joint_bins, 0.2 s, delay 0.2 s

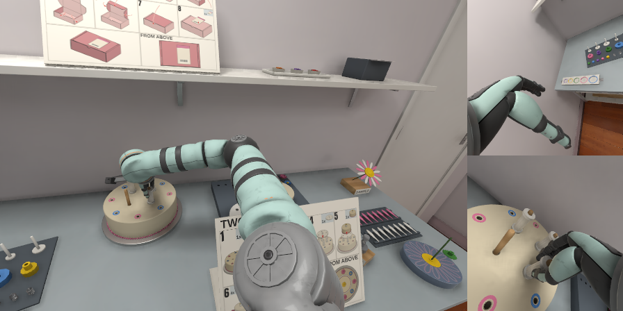R joints 65 78 -71 89 78 -89 122, 546 -479 138, 3 -1 -100, 51 -86 2, 16, tips 13 23 105, 20 50 105, 6 54 106. L joints 15 131 17 98 147 -85 47, 408 365 507, 0 0 -100, -100 0 0, 81, tips 13 10 103, 18 -89 104, 3 -90 105. Torso joints 280. Base. Head -66 27. Camera 77 -84 615, 32 -81 -48, -91 -41 8

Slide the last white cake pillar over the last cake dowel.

128 128 128 128 128 128 128 139 128 126 128 128 131 128 128 131 128 128 128 128 128 128 128 128 255 128 128 128 128 128 128 128 128 128 128 128 128 128 128 128
